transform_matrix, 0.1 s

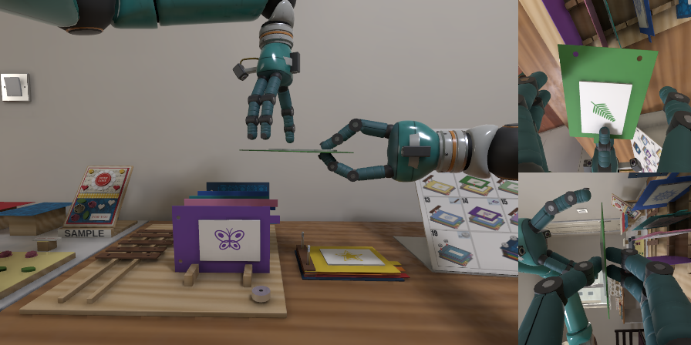R 585 203 214, -22 98 1, 0 1 -100, 0, tips 0 -9 145, 12 7 146, -12 8 147. L 565 295 247, 0 -1 -100, 99 16 0, 126, tips 0 73 146, 12 -71 146, -12 -72 147. Base. Head 36 4. Camera 172 53 212, 81 58 -8, 58 -81 0
right matrix: 0.977 0.000 -0.215 0.585 0.215 0.005 0.977 0.203 0.001 -1.000 0.005 0.214; gripper: 0.000; thumb: 0.000 -0.009 0.145; index: 0.012 0.007 0.146; middle: -0.012 0.008 0.147
left matrix: -0.161 0.987 0.002 0.565 0.987 0.161 -0.009 0.295 -0.009 0.000 -1.000 0.247; gripper: 0.126; thumb: 0.000 0.073 0.146; index: 0.012 -0.071 0.146; middle: -0.012 -0.072 0.147
base: 0.000 0.000 0.000
head: 0.620 0.077

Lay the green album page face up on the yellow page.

right matrix: 0.977 0.000 -0.215 0.584 0.215 0.005 0.977 0.203 0.001 -1.000 0.005 0.214; thumb: 0.000 0.004 0.139; index: 0.012 -0.002 0.142; middle: -0.012 -0.003 0.143
left matrix: -0.160 0.987 0.002 0.565 0.987 0.160 -0.009 0.295 -0.009 0.000 -1.000 0.247; index: 0.012 -0.071 0.147; middle: -0.012 -0.071 0.147
